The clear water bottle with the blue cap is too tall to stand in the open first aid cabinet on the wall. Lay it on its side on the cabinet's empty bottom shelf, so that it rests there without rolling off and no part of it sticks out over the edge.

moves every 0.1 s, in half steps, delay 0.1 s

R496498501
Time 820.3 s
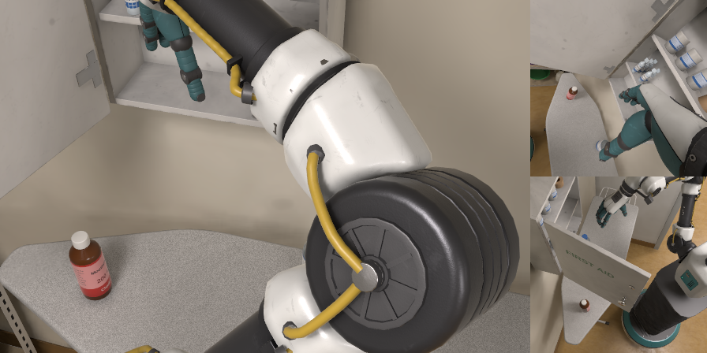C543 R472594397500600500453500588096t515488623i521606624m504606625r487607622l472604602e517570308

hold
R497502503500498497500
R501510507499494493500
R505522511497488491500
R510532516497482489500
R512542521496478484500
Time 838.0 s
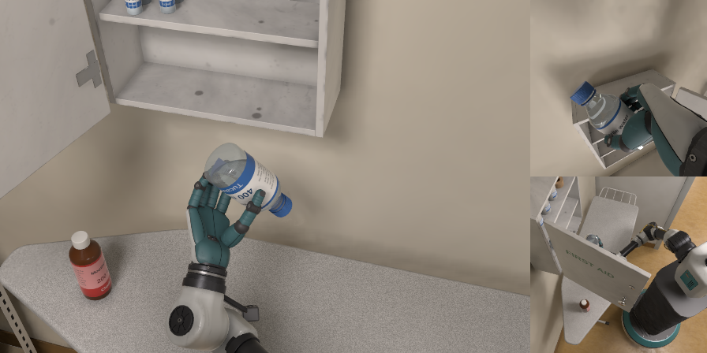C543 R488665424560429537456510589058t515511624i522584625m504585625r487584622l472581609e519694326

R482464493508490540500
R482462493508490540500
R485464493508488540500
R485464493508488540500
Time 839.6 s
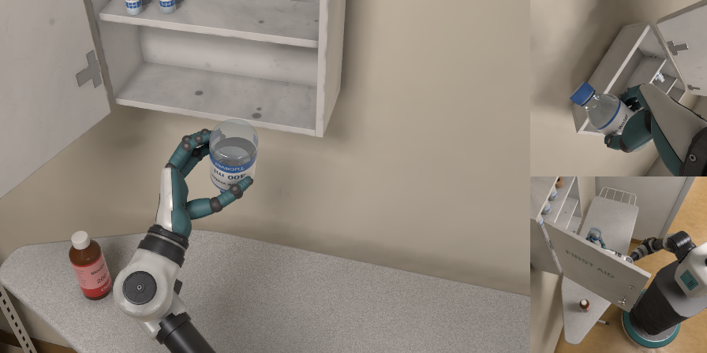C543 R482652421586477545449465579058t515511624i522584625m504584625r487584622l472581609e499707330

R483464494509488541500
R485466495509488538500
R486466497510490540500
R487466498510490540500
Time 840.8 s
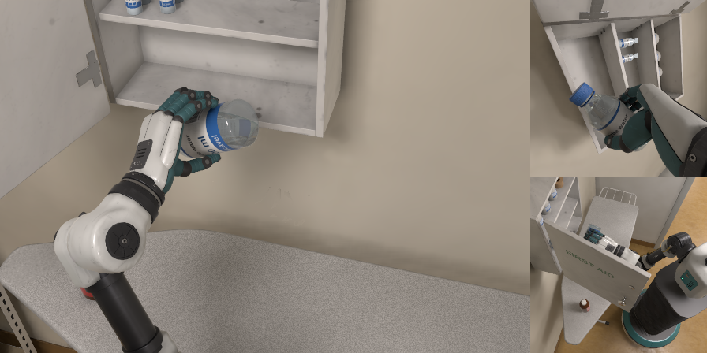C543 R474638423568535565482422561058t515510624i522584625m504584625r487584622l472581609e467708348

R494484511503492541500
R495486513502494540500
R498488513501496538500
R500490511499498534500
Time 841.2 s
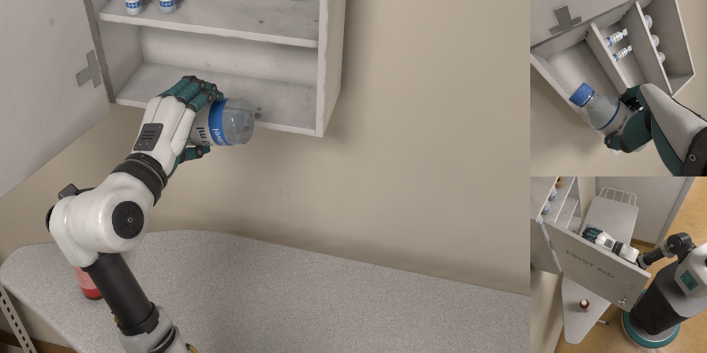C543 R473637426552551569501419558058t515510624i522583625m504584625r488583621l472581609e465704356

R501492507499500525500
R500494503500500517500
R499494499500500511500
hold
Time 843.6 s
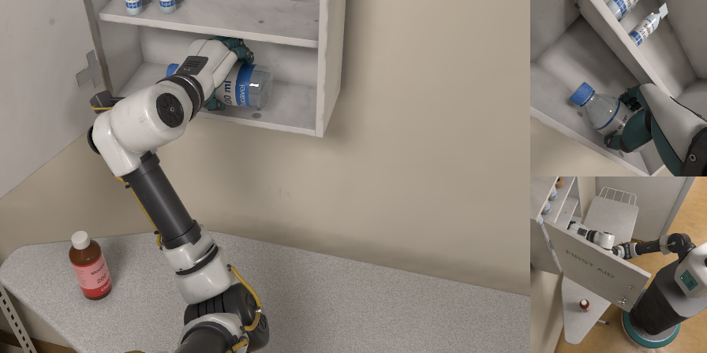C543 R480639455535575556521436574058t516510624i522584625m503584625r488583622l472581609e480685375

R507496521491498503500
R504498513494500503500
R501498507
R499500501
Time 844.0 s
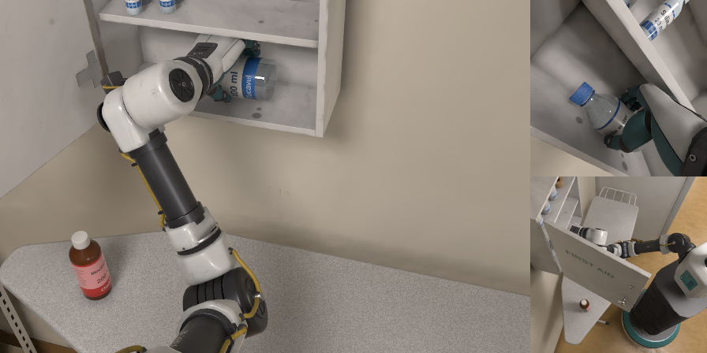C543 R482640460533580550522442578058t516510624i522584625m503584625r488583622l472581609e480681378

hold
R497498497
hold
Rt500529495m501493499r500496499
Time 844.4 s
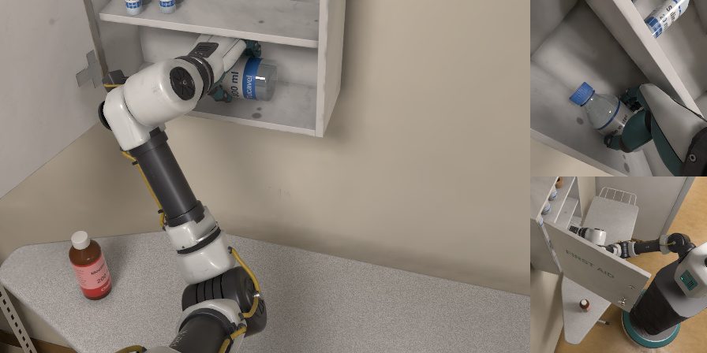C543 R482640461533580550522442578058t516510624i522584625m503584625r488583622l472581609e479681378

hold
hold
R499496496t500515499i499492500m500497500r500498500
Rt501500500i500500501m499500500r500500501
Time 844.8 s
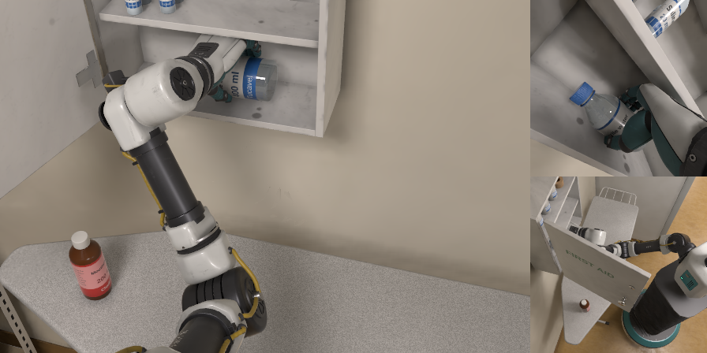C543 R482640461533580550522442578058t516510624i522584625m504584625r488583621l472581609e479681378

Rt500498500i500502500m499502500r500502500l500502500
Rt500496500i500504500m500504500r500504500l500504500
Rt500494500i500505500m500505500r500506500l500510499
Rt499494500i500505500
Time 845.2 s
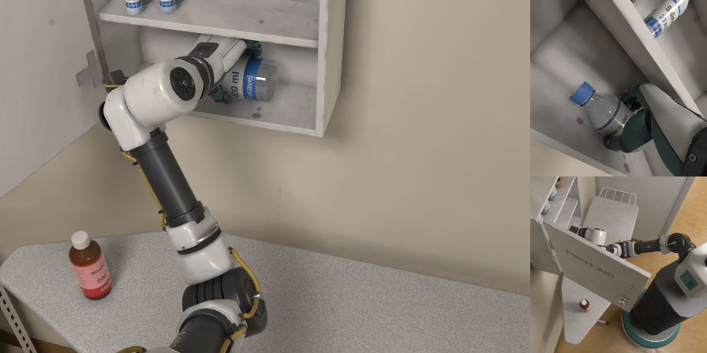C543 R482640461533580550522442578063t516508624i521587626m503586625r488586622l472583609e480681378

Ri500502500r500502500
Rt499494500i500499500l500501500
R499496499t499491499i500501499m500503500r500502500l500502499
R497494497501500499500t499490499r500503500
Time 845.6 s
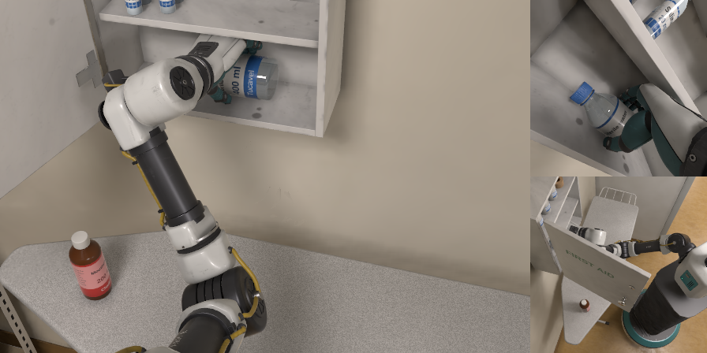C543 R482640461533580550522442578069t515507625i521591626m504590625r487590622l472592608e479681378

R497490494509500497500t499488499i500503500r500504500l500503499
R495490489519498493500
R495490483529500489500t500492499
R495492477534500489500
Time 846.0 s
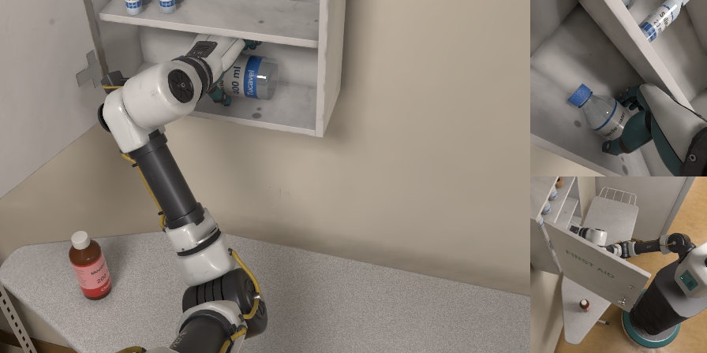C543 R482638461534577554521437575079t514499625i521593626m503593625r487593622l472595607e480682377

R494492473537500490500
R491492467538500488500t501495499
R485492459536500488500t500496499
R481492449530498491500t501497499
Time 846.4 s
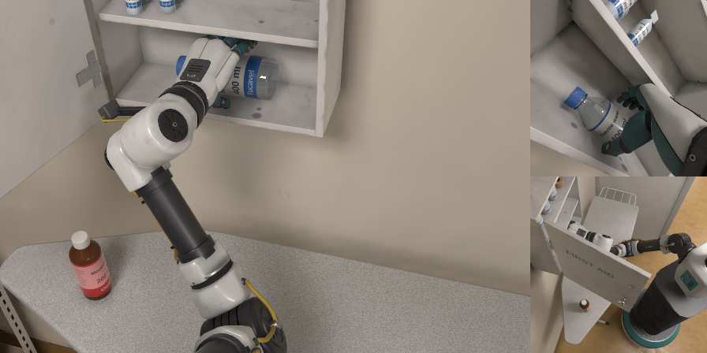C543 R481636457540559570516420558081t515497624i521593626m503593625r487594622l472595607e487690368

R477492439521498493500t500498499
R476492429513500496500t501500500
R474490420507500499500t500502501i500501500m501501500r500501500l500501500
R471490412t500503501
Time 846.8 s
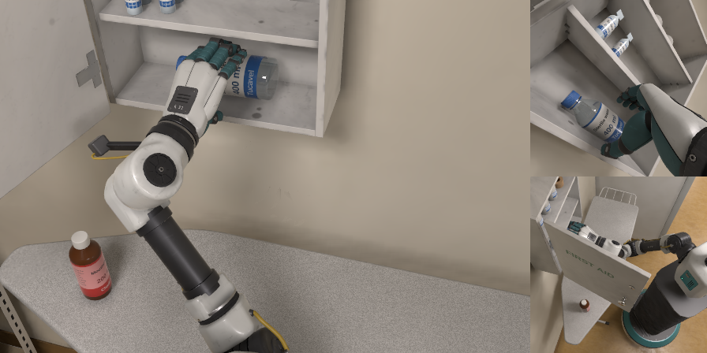C543 R478635446542545579511411545083t515495623i521593626m503593625r487594622l472595607e489696360

R468490406t500499501i500505500m500505500r500505500l500504498
R470488407
R474486420t500494500i499505500m500508500r500508500l500507497
R480484439i500505500r500505500
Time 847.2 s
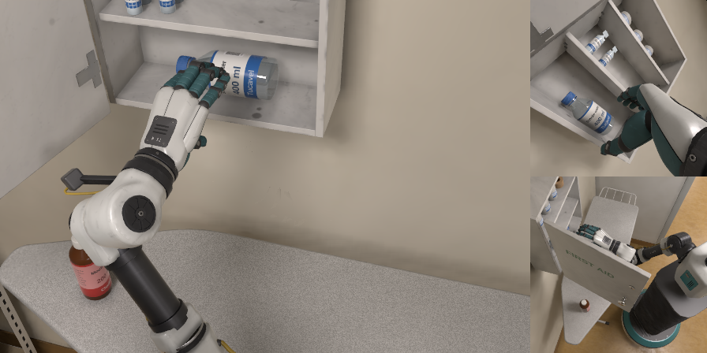C543 R472633429542544580511411544087t515495625i521598626m504597625r487598622l473596607e475704354

R487488460
Ri500502500
hold
hold
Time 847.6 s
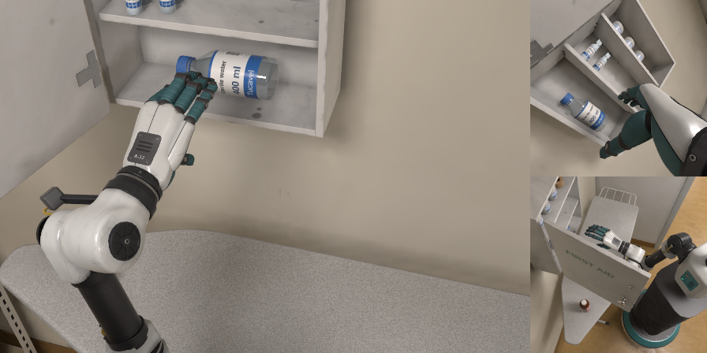C543 R470632420542544579511411544096t515491624i521603625m504602625r487603622l472602604e460706351

hold
hold
hold
R494496497
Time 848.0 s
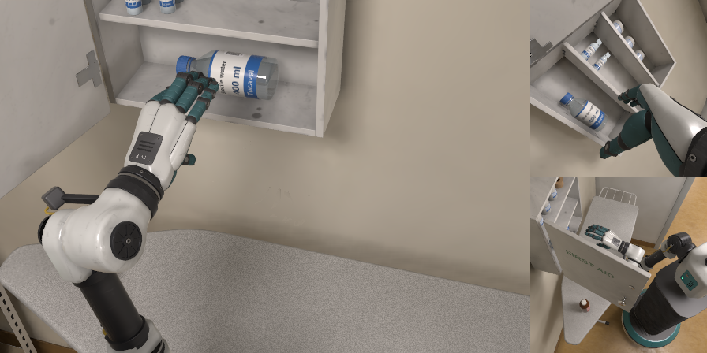C543 R470632420542544579511411544096t515491624i521601626m504602625r487603622l472602604e460706351

R494496497
hold
R496496498
hold
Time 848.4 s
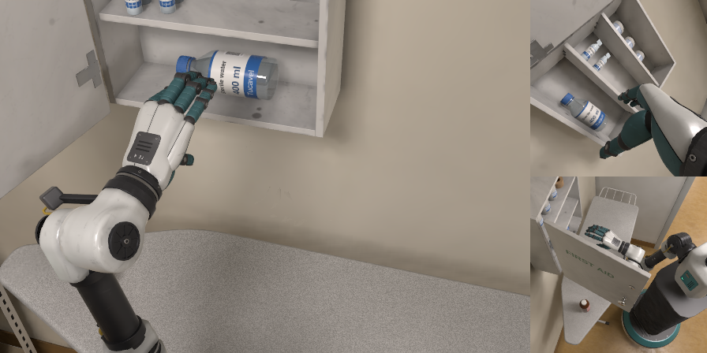C543 R469632420542544579511411544096t515491624i521601626m504602625r487603622l472602604e459706351

hold
hold
hold
hold
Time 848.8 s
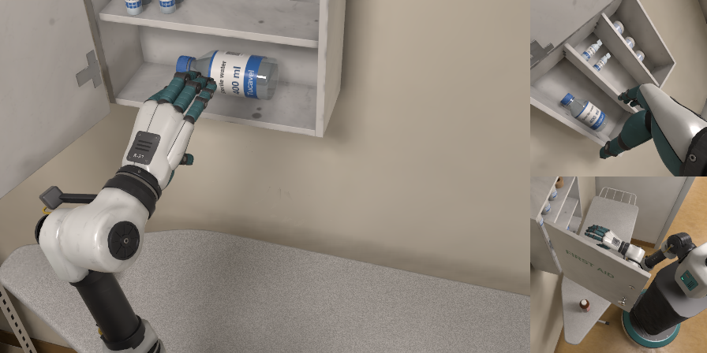C543 R469632420542544579511411544096t515491624i521601626m504602625r487603622l472602604e459706351

hold
hold
hold
hold
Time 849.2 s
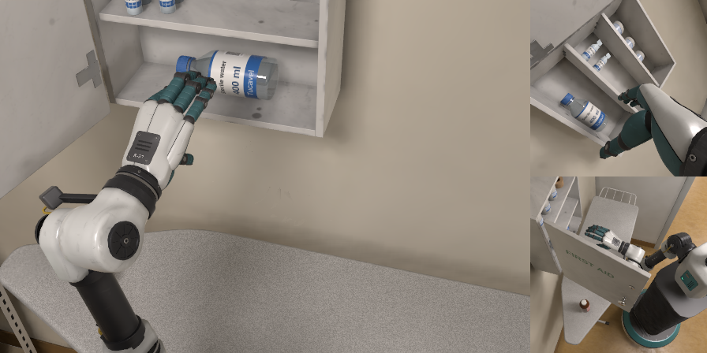C543 R469632420542544579511411544096t515491624i521601626m504602625r487603622l472602604e459706351

done
